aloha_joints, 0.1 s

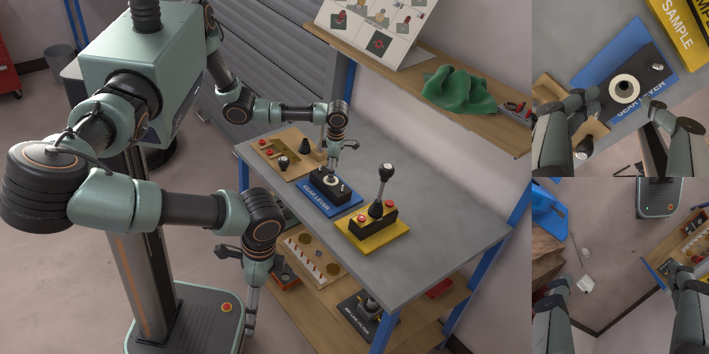R joints -17 112 121 -80 64 122, 395 -408 380, 0 0 -100, 0 100 0, 126, tips 0 -75 146, 12 74 147, -12 74 147. L joints 15 10 82 9 -95 90, 506 306 114, 3 1 -100, 2 -100 -1, 55, tips 0 37 146, 12 -36 147, -12 -35 147. Torso joints 941. Base. Camera 495 -892 1152, -13 72 -68, 98 20 2
[0.256, 0.173, 1.427, 0.164, -1.653, 1.567, 0.44, 0.000, 0.037, 0.146, 0.012, -0.036, 0.147, -0.012, -0.035, 0.147, -0.290, 1.953, 2.116, -1.396, 1.126, 2.133, 1.00, 0.000, -0.075, 0.146, 0.012, 0.074, 0.147, -0.012, 0.074, 0.147, 0.941, 0.000, 0.000, 0.000]

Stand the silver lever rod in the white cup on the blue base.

[0.092, 0.280, 1.685, 0.234, -1.593, 1.814, 0.45, 0.000, 0.038, 0.146, 0.012, -0.036, 0.147, -0.012, -0.036, 0.147, -0.284, 1.945, 2.120, -1.402, 1.133, 2.137, 1.00, 0.000, -0.075, 0.146, 0.012, 0.074, 0.147, -0.012, 0.074, 0.147, 0.941, 0.000, 0.000, 0.000]
